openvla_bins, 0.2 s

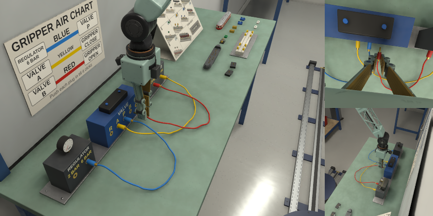R -67 15 1039, 0 77 64, 43 -58 70, 13. Base. Camera 750, 0 -77 -64

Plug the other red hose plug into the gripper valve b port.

125 126 130 128 128 128 0 128 128 128
